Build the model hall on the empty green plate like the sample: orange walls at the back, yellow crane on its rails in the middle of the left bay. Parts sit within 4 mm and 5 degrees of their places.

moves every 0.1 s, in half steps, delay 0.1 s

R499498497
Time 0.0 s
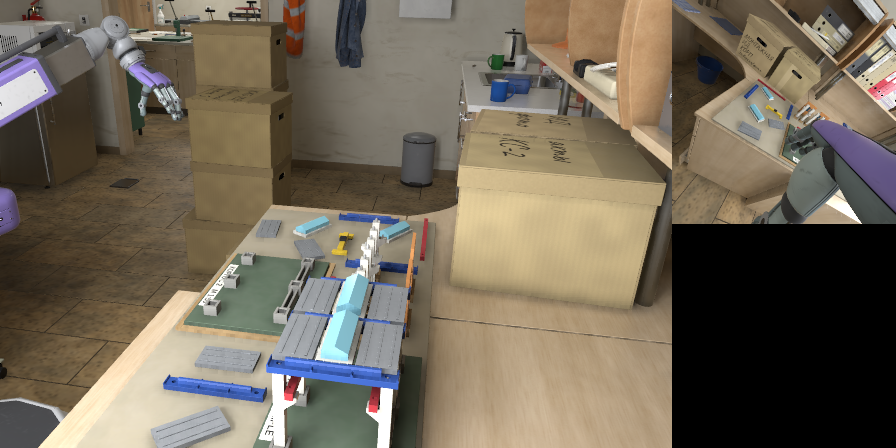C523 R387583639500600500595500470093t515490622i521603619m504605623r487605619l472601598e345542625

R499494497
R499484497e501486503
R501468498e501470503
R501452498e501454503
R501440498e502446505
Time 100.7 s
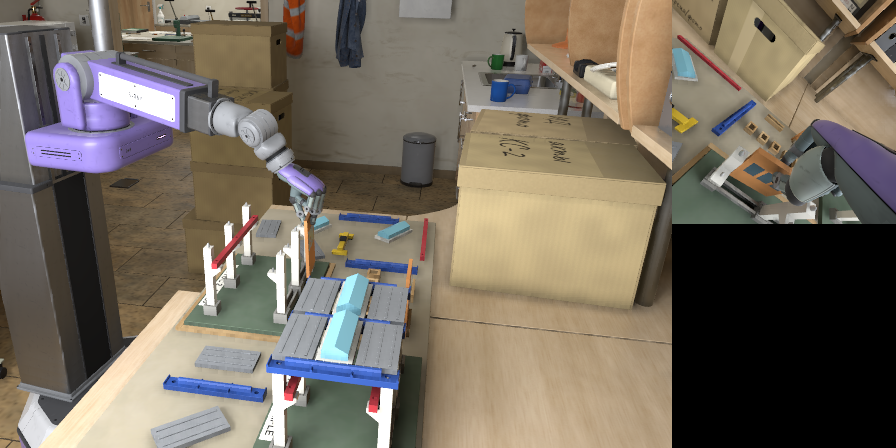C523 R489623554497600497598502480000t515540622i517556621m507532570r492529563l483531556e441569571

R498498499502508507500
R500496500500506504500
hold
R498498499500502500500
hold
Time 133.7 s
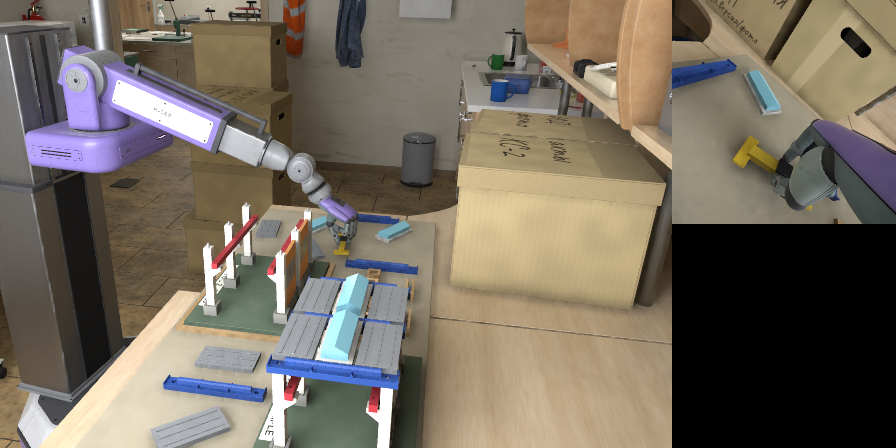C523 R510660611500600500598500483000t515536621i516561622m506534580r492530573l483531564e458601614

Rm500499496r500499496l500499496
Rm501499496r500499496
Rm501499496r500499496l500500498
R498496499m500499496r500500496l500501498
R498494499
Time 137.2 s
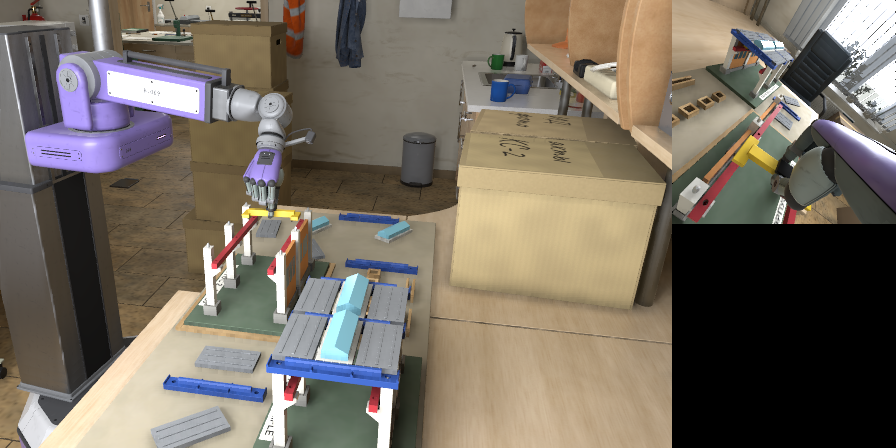C523 R467620558501600500482500402000t515536621i517560622m507532570r492528565l483531557e445567594

hold
hold
hold
R498502499503502499500
R497506501507504498500
R497510501509506499500t504516493i501490497r500501498
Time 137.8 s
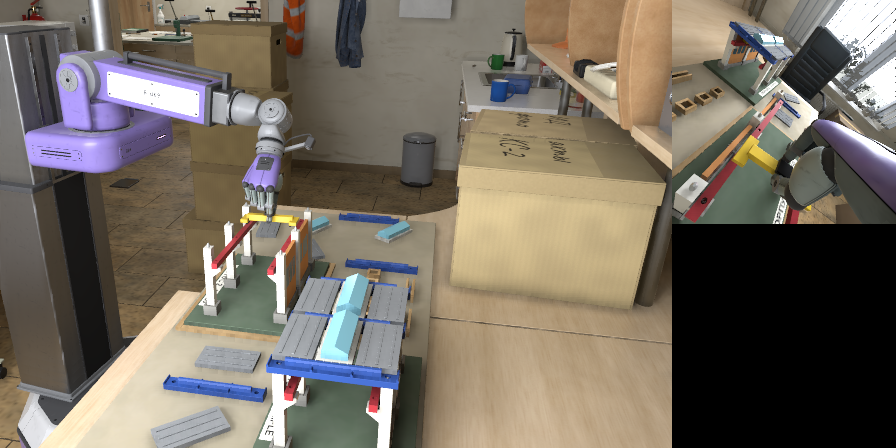C523 R467622557500600501481501402000t515536621i517560622m507532570r492528565l483531557e445569593

R497512501509508499500
R498512499
R498512499t502514495i502488497
R500512500502500501500
R500512500
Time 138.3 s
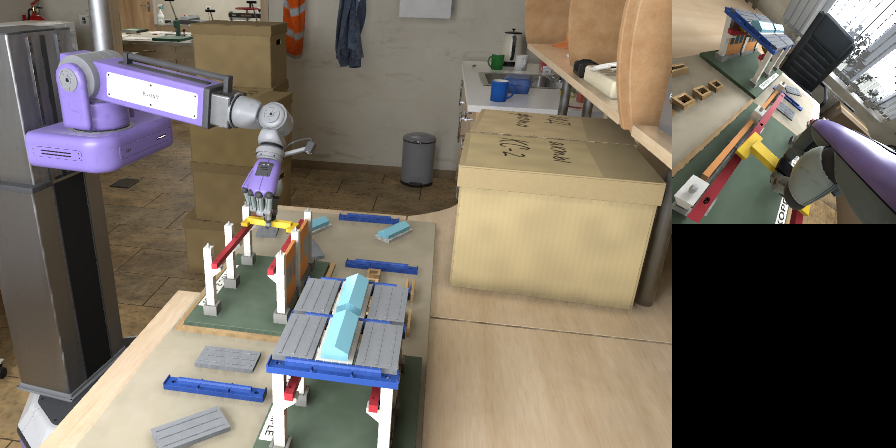C523 R467626558501600506477506403000t517538621i516562622m507532570r492529564l483531556e445570591

R498510499
hold
R500498500t500513494m500501500
hold
hold
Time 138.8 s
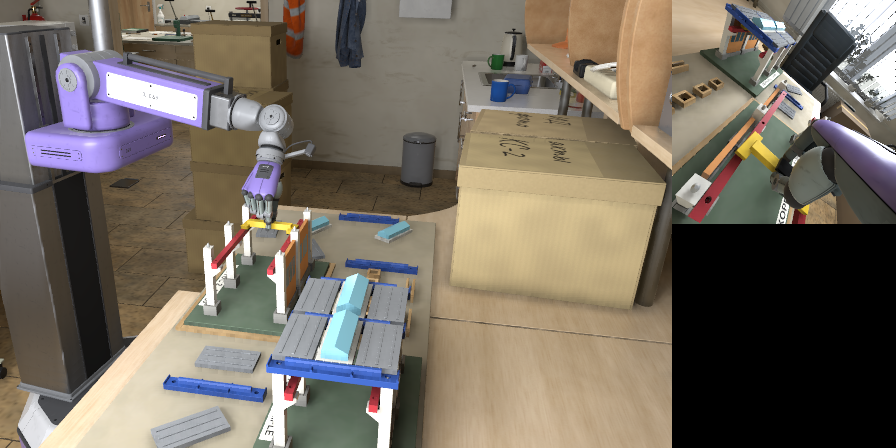C523 R467627558501600506477506403000t517538621i516562622m507532570r492529564l483531556e446571591

hold
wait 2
R498492499
R498484499
R498480499
R498484499
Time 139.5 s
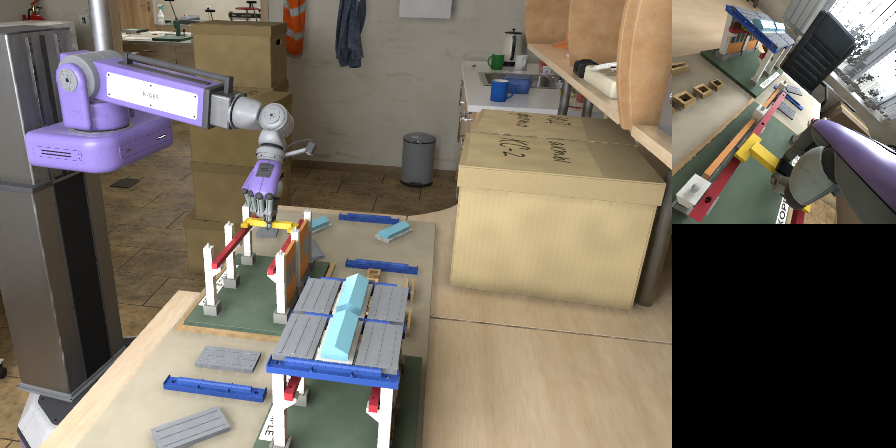C523 R467625558501600506478506403000t516538621i516562622m507533570r492529564l483531556e446570591

hold
R498496499
hold
hold
R498500499498496499500
R499502502496490500500
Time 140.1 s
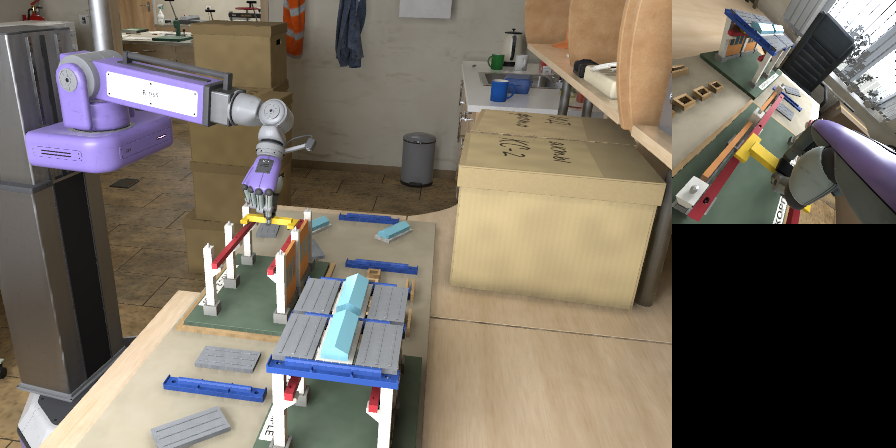C523 R467623558500600506478506403000t516538621i516562622m507533570r492529564l483531556e446569591

R499506504496488500500
R499508504497492501500
R498510499
R498512499
R498512499
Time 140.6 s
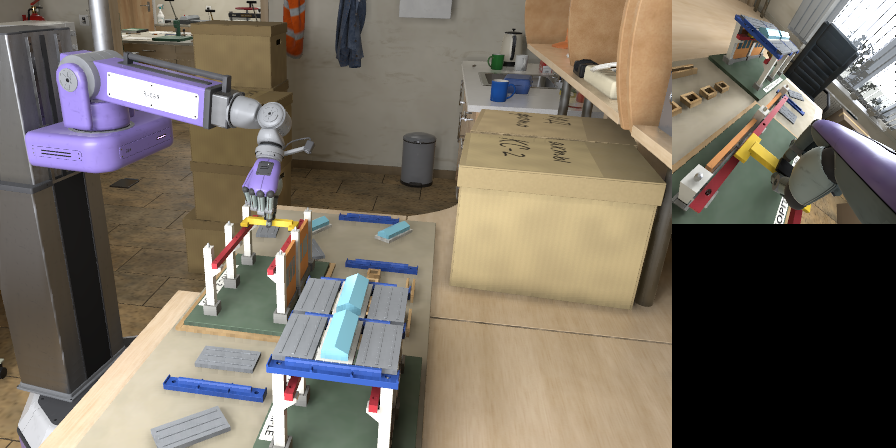C523 R467625558499600504483504401000t516538621i516562622m507533570r492529564l483531556e444570593

R498508499
hold
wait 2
Rt500508497i501491498
Rt500502499i500498499r500500499
Rt500499500i500501500r500500501
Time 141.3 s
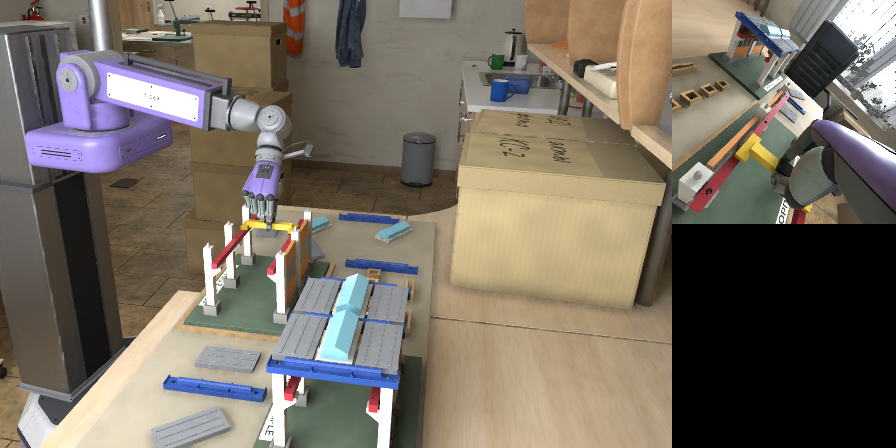C523 R467627558500600504483504401000t516538621i516562622m507533570r492529564l483531556e444572593

Rr499500500
Rt500499500i500501500r500500499
Ri500501500r500500499
Rt501496500i500504501
Rt500491500i500506500m500500505r500500503l500499504
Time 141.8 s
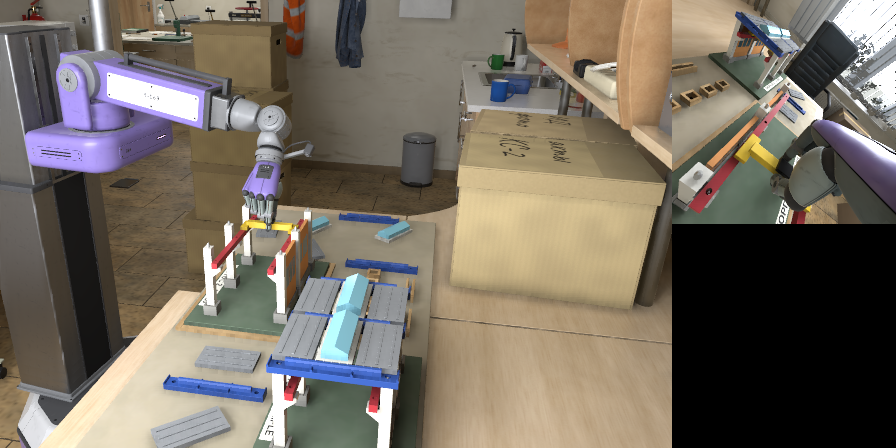C523 R467627558500600504483504401000t516535621i516564622m507533570r492529564l483531557e444572593

Rt499491501m500501506r499501509l500499507
Ri499502500m499502511l500500506
Rm499501505l500500507
Rm499501505r500501503l500502508
Rt500499500m500501503r500501503l500501504
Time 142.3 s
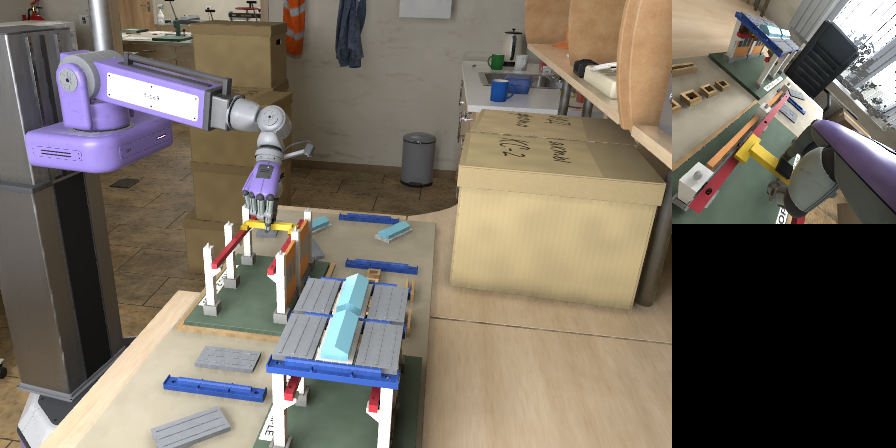C523 R467627558500600504483504401011t515526622i515570623m506534580r492530573l483530565e444572593

Rr500501503l500501502
R500492500m500501503r500501502l500501502
R502472501m500501503
R507450505t500498500i500502500m500501503l500501502
R524434516t500495500i500504500m500501503l500501502
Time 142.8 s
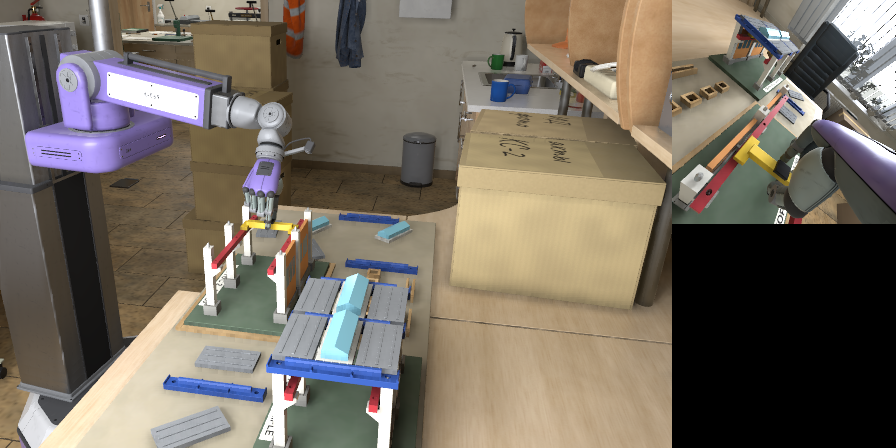C523 R467624558500600504483504401012t515526622i515570623m506536584r492531577l482532569e445571593

R544434530i500504500
R569450550t500497500l500500501
R587470565
R593490576
R591502582
